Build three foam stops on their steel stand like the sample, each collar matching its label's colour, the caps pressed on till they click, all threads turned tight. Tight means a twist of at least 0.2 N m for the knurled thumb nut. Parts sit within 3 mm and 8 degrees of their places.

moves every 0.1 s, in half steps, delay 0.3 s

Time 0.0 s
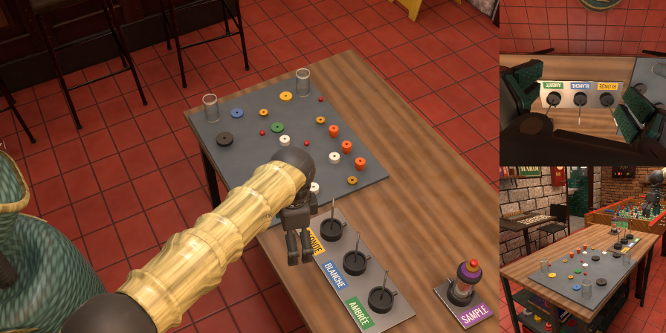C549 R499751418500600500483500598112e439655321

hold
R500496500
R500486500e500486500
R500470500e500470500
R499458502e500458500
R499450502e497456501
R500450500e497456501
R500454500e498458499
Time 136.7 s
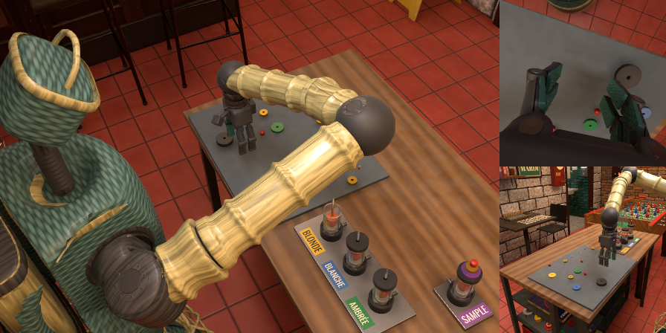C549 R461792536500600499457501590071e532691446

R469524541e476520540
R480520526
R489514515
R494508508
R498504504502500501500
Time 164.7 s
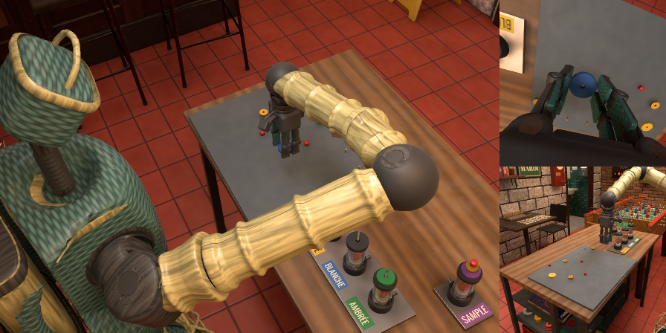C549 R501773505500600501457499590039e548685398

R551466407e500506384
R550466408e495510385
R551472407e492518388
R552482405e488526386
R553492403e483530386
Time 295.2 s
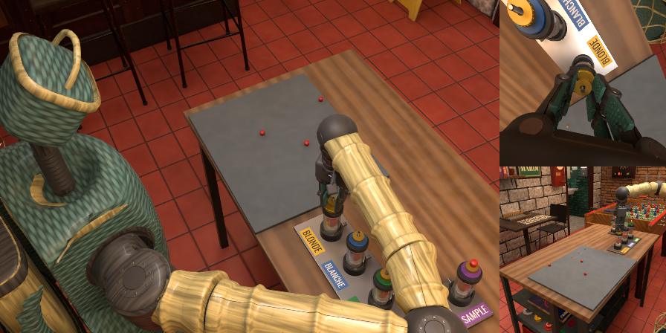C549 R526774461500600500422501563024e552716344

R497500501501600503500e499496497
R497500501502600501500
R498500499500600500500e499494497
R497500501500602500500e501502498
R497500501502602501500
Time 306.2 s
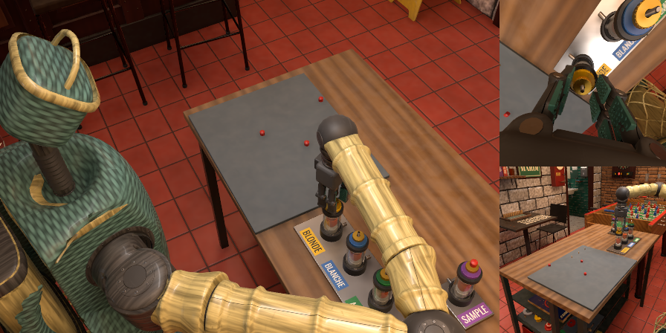C549 R526774461500600500448500415036e552720344

R499500502500402500500e501508503
R499498502501402498500
R500500500501400498500e500506500
R498500499500402500500
R497500501500402500500e501510503
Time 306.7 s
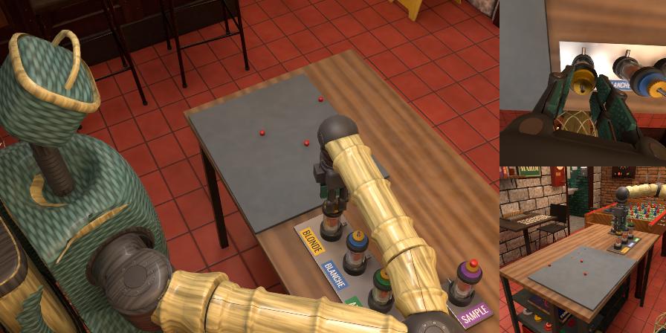C549 R526774461500600500538500407036e552721344

R499498502500402500500
R500500500500402500500e500508504
R500500500501414498500
R500500500501450498500
hold
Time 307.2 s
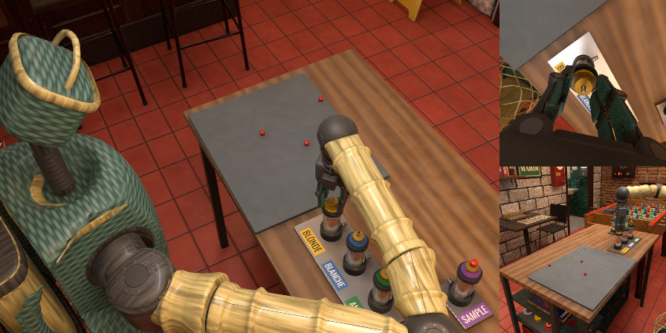C549 R526774461500600500597500476036e553723344

hold
R499500502500500500480
hold
hold
hold
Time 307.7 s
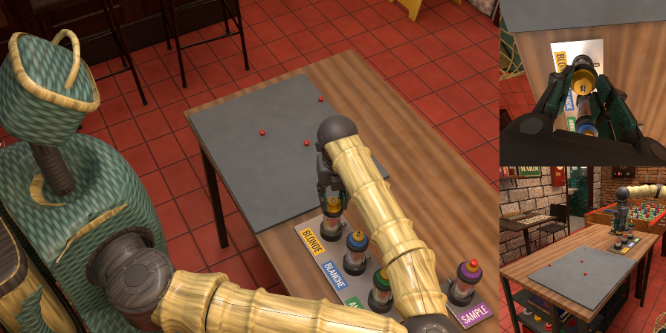C549 R526774461500600500600500507033e553723344

R497500501500514500500
R497500501500552500500e500502504
R498500499499584502500
R498500499499598502500e499498502
R498500499500602500500
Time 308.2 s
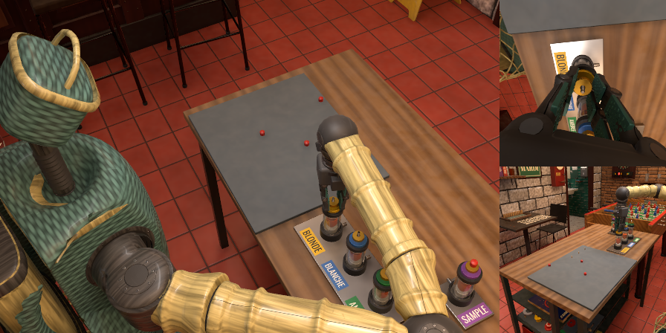C549 R526774461500600500600500490024e553723344

R497500501500602500500e500494500
R497500501500600500500
R497500501499600502500e500496500
R497500501499600502500
R497500501500600500500e501500498
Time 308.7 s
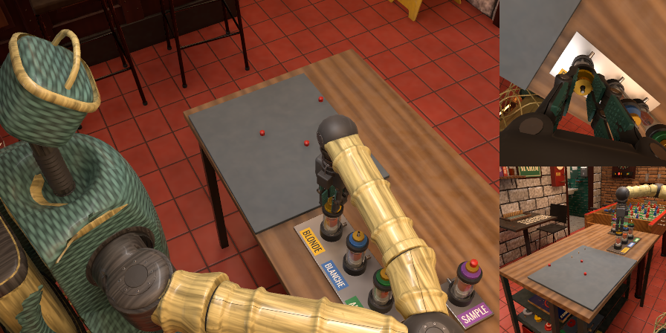C549 R526774461501600500550500414024e552721344

R497500501500600500500
R497500501500600500500e500496500
R497500501500600500500
R497500501502600501500e498496499
R497500501502600501500
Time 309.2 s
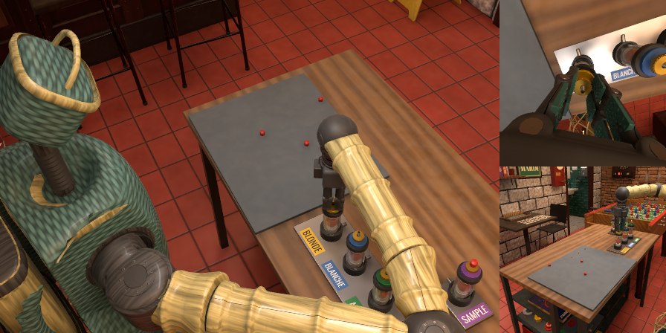C549 R526774461500600500468500405024e552720344

R497500501500600500500e500498500
R497500501500600500500
R497500501500598500500e500496500
R497500501500602500500
R497500501500602500500e500496500
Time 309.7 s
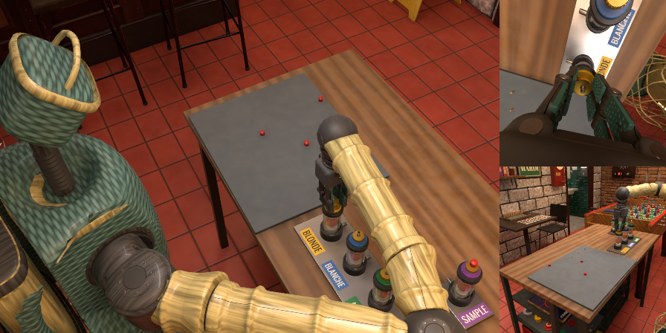C549 R526774461500600500404500471024e552718344

R497500501502600501500
R497500501502600501500e499498497
R497500501500600500500
R499500502499602502500e500494500
R499500502501600503500
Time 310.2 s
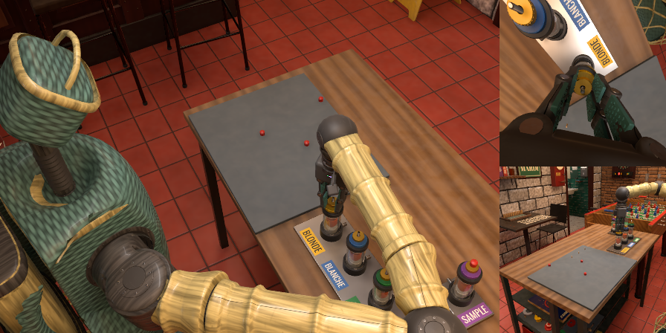C549 R526774461501600500421500561024e552717344

R498500499502600501500e498498495
R498500499500600500500
R497500501500600500500e500498500
R497500501500600500500
R497500501500602500500e500496500
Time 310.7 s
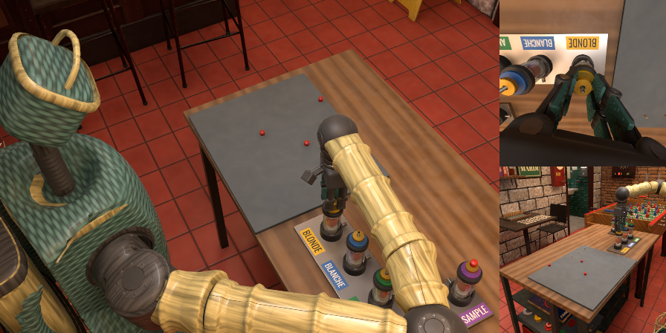C549 R526774461500600500504500600024e552715344

R498500499500600500500
R498500499502580501500e498500499
R498500499500540500500
R498500499500512500500
hold
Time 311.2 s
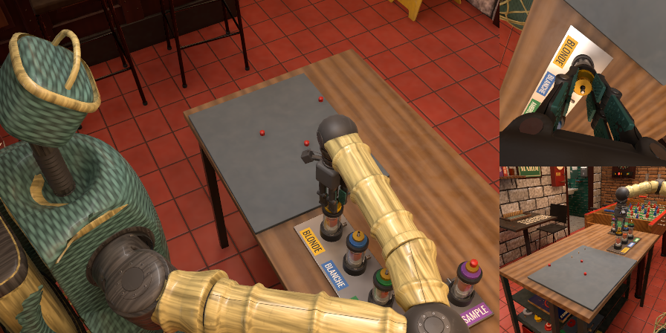C549 R526774461500600500586500551024e551714344

hold
R498500499500492500511
R498500499500478500500
R497498501500446500500
R499498502500416500500e501508503
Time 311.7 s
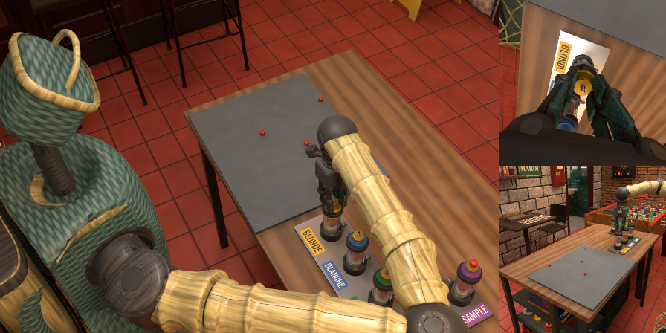C549 R526774461500600500588500547024e551714344

R499498502500402500500
R500500500500402500500e501508498
R500500500500402500500
R500500500500400500500e501508498
R499500502500402500500
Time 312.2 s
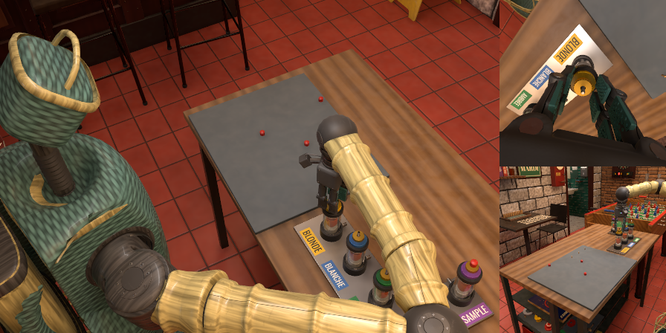C549 R526774461500600500532500595036e552715344

R499500502501402498500e501508503
R499498502501400498500
R498500499498400499500e502508501
R498500499498402499500
R500500500500402500500e501508498
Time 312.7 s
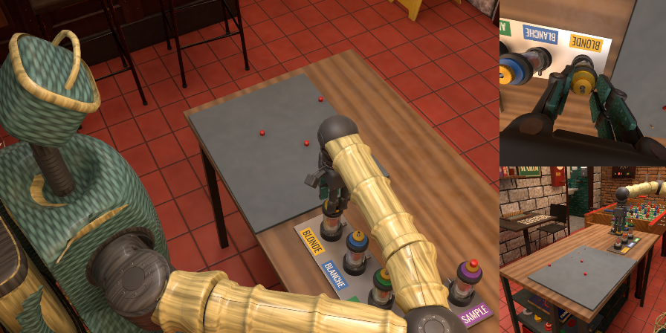C549 R526774461500600500451500587036e552716344

R499498502500400500500
R499500502500400500500e502508501
R499500502500400500500
R500500500500402500500e501508498
R498498499501402498500
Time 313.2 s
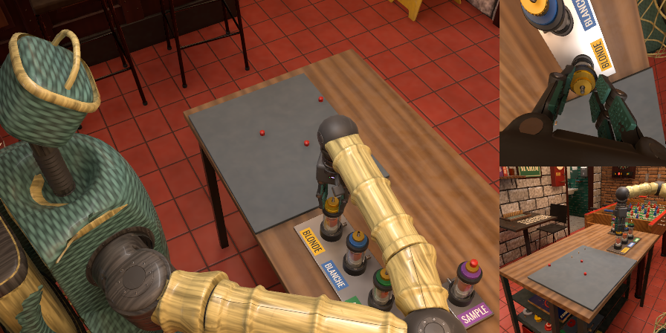C549 R526774461500600500400500502036e552718344

R498500499501402498500e500508500
R497500501500400500500
R499500502500400500500e501510503
R500498500500402500500
R500500500500400500500e501508498
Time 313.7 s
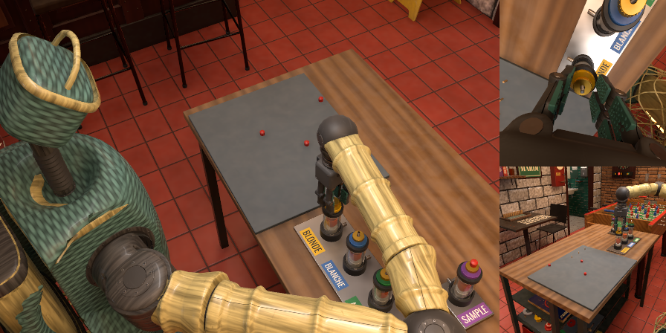C549 R525774461500600500440500420036e552720344

R499500502501400498500
R497500501501402498500e500508504
R498500499498402499500
R500500500498402499500e502508501
R499498502500402500500
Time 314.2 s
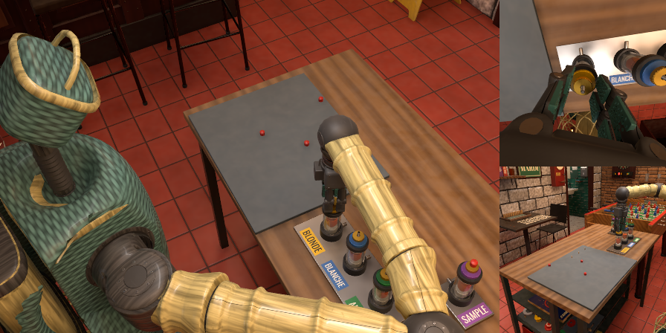C549 R526774461500600500520500402036e552722344

R499500502500402500500
R500500500500400500500e500504500
R500498500500402500500
R500500500500412500500e501510498
R497500501500450500500
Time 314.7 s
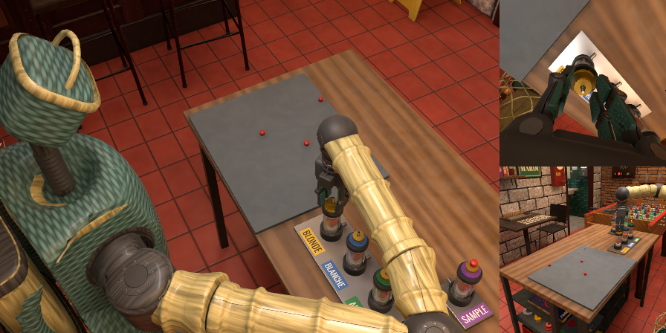C549 R526774461500600500591500458036e553722344

hold
hold
R500500500500500500480
R500500500
hold
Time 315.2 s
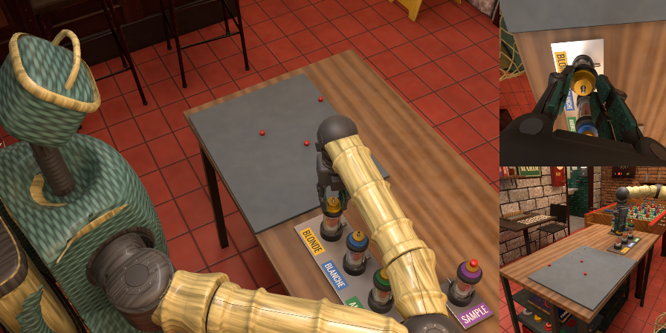C549 R525774461500600500600500507036e553724344

hold
R497498501500512500500
R497498501500550500500
R497498501500586500500e500498500
R497498501500598500500
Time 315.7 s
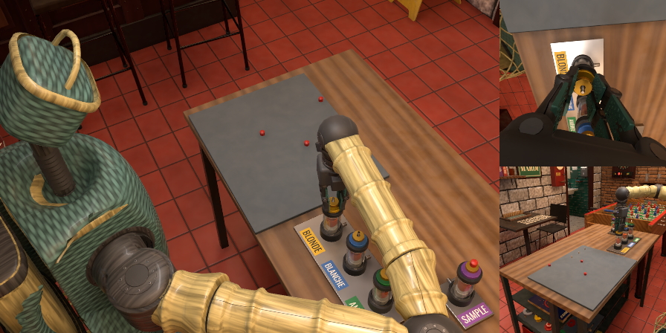C549 R526774461500600500600500506024e553724344

R497498501500598500500
R497498501500600500500e500496500
R497498501500600500500
R497498501500602500500e500496500
R497498501500600500500
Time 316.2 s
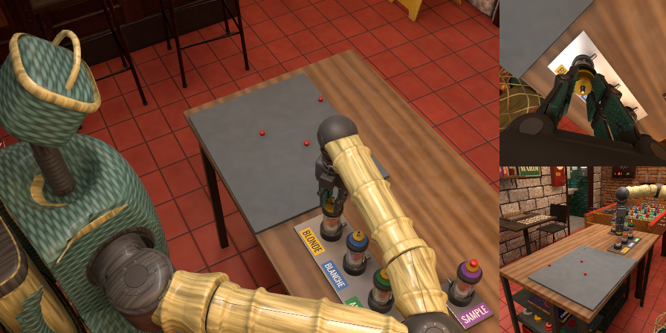C549 R526774461500600500573500432024e552722344

R497498501500600500500e500498500
R497498501500600500500
R498498499502602501500e498496495
R498498499502602501500
R498498499500600500500e499496502
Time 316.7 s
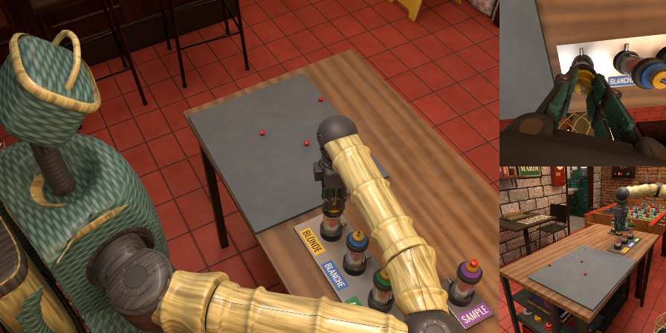C549 R526774461500600500478500403024e552720344

R497498501500600500500
R497498501500600500500e500494500
R497498501500600500500
R498498499500602500500e499496502
R498498499500600500500
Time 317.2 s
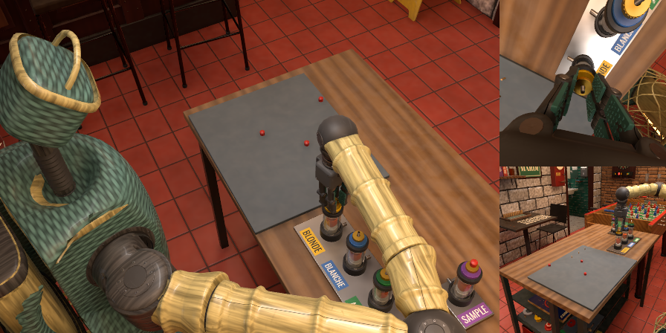C549 R526774461500600500408500462024e552719344

R498498499502600501500e498500499
R498498499502602501500
R497498501500600500500e501498498
R497498501499600502500
R497498501499602502500
